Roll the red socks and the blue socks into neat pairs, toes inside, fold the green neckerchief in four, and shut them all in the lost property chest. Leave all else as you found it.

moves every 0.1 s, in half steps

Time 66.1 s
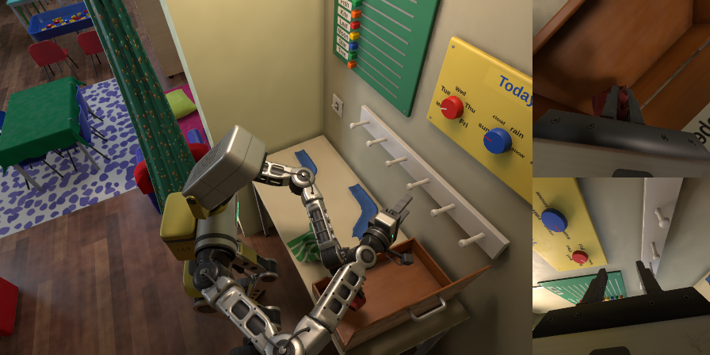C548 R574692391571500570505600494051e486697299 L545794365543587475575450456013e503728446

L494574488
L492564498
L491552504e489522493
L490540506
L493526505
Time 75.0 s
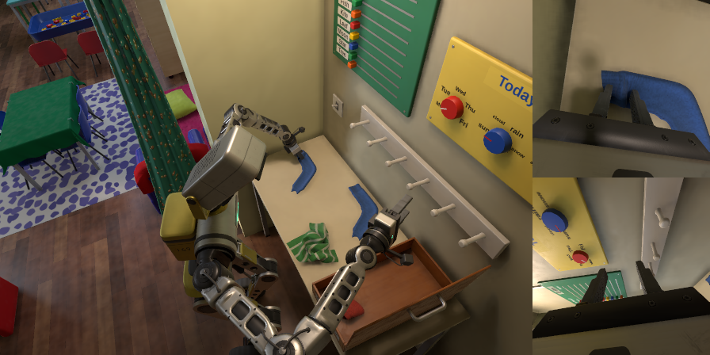C548 R574692390571500570505600495051e486697298 L508817566536592513535500406032e441716537

L498504498500500502490
L498504500500500502496
hold
hold
hold
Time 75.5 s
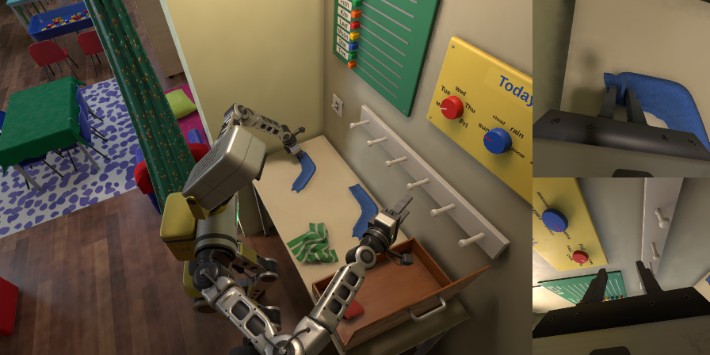C548 R574692390571500570505600495051e486697298 L508817566535593513535500406018e441716537

L498504500500500500491
L498504500500500500491
L498504500498500500497
hold
L498504500500500502503
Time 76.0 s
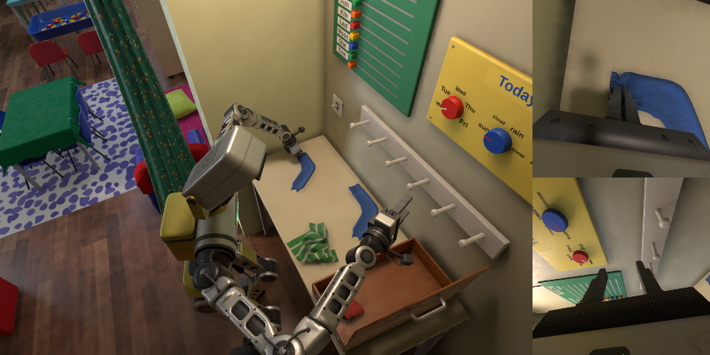C548 R574692390571500570505600495051e486697298 L508817566536592513535500406005e441716537

hold
L498504498500500502495
hold
hold
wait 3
L500490498500502498500
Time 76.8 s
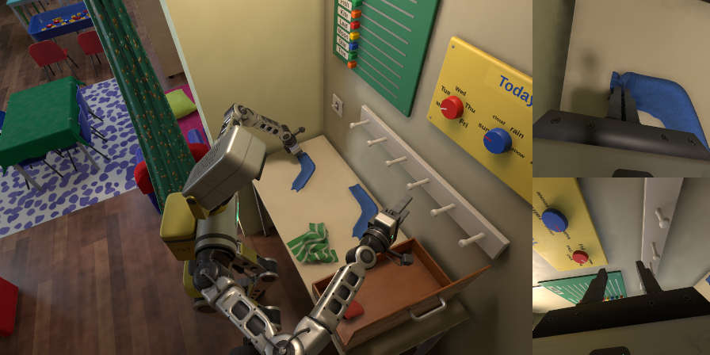C548 R574692390571500570505600495051e486697298 L508817566535593513535500406003e441716537

L501470494501502496500
L504440491502502490500
L507412485504504484500
L512388484507506479500
L516372483508506473500
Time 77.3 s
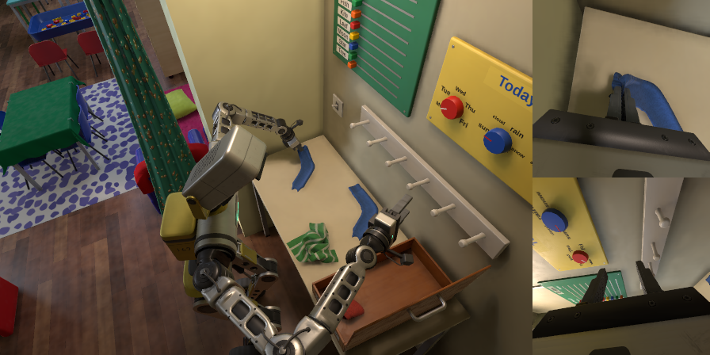C548 R574692391571500570505600495051e486697298 L510799563546588515532500405003e426712537

L520366482509508469500
L529368480507508469500
L540374478507508471500
L551380475508508473500
L556400459507506477500e502506498
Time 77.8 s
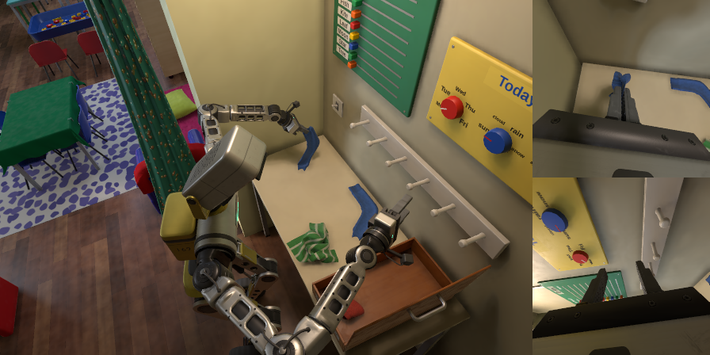C548 R574692391571500570505600495051e486697299 L517767558566573517526500403003e412711534

L562424442504504482500e518506504
L562452418502504490500e537504508
L558476398501502494500e549500509
L553490385e559498509
L552498380e576496509
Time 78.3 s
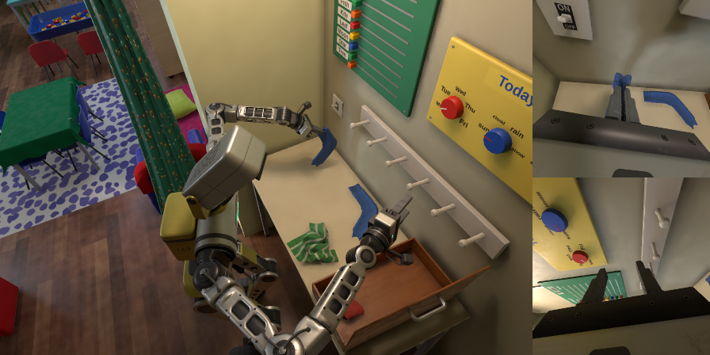C548 R574692391571500570505600494051e486697298 L533752538575564518523500403003e422711537

L552500379
L553500377
L551500376
L551502376e619494482
L551502376e622492470
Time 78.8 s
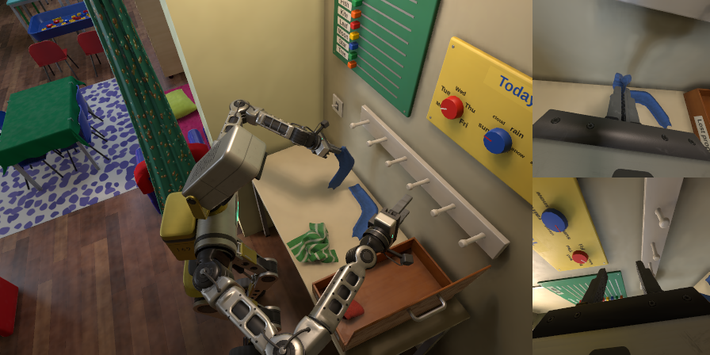C548 R574692391571500570505600494051e487697298 L547752505575564518523500403003e450710535

L552498379e622492452
L552500379e620494443
L553498377
L551500376
L551500376500502500500
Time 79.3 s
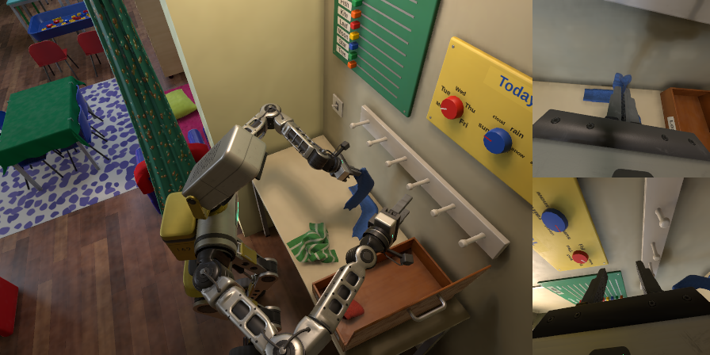C548 R574692391571500570505600494051e486697298 L562752469575564518523500403003e481709519

L551500376e588498403
L550500380e576494398
L543504401
L534512432
L524524477498500502500
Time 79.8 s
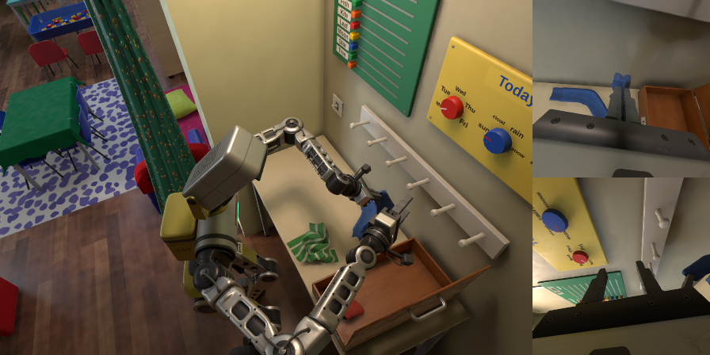C548 R574692390571500570505600495051e486697299 L575753442575564518523500403003e500710496

L515536516497500503500
L507550549498498508500
L503562568498496510500
L501572578495496513500e477520540
L500578582494494517500
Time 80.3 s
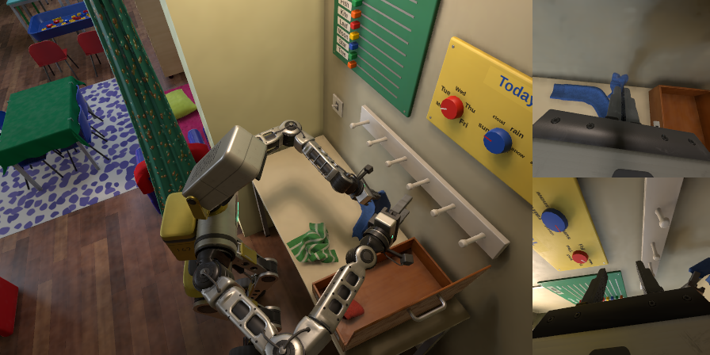C548 R574692391571500570505600494051e486697298 L577767454569570518525499403003e496716501

L500582582496494520500
L498584582496494520500
L496582579494494517500
L493580574494494517500e484522517
L491580568494494517500e490522508
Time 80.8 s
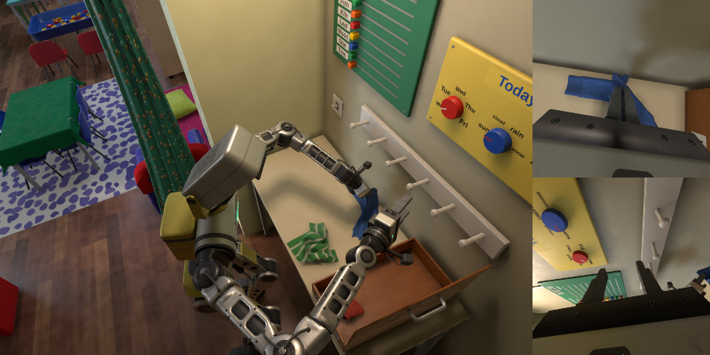C548 R574692391571500570505600494051e486697298 L576789476555582517531499405003e491723508

L490578563496494516500e493524503
L489572557497494514500e494526499
L489560547497494514500e495524497
L492542533496496509500e501512496
L496526520497498505500e500506498
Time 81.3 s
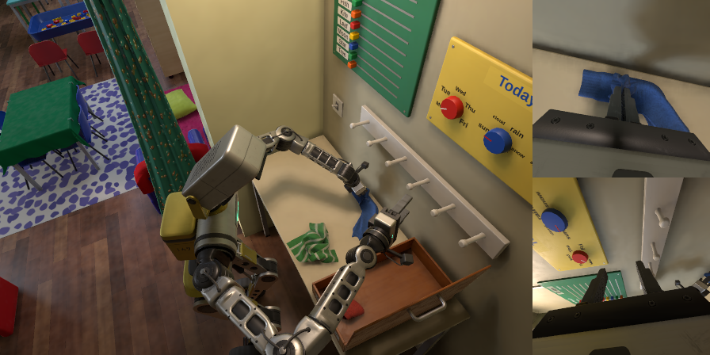C548 R574692391571500570505600494051e486697298 L573807489543589516536500407003e490728508

L500510510e500504498
Le498504500
hold
hold
hold
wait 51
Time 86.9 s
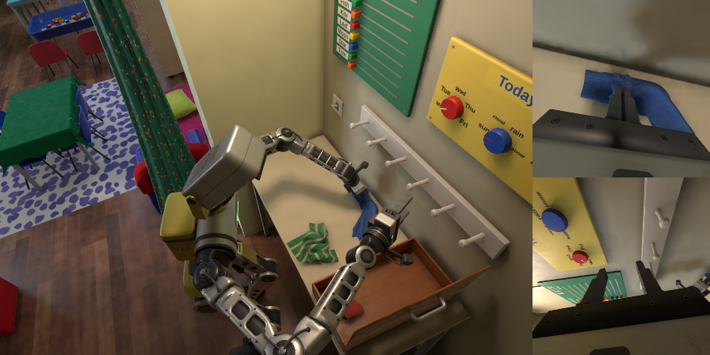C548 R574692391571500570505600494051e487697298 L573808491543589516536500407003e489729507

L500510502
L497520505
L496530507
L496532509500500500514
L495522513
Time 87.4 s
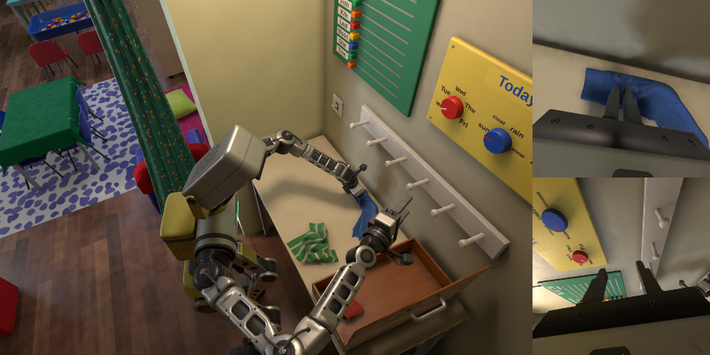C548 R574692391571500570505600494051e486697298 L572814492542589516536500407017e489732506

L494510517500500500539
L493502523
L490500524500500500514
L491502523
L495504515
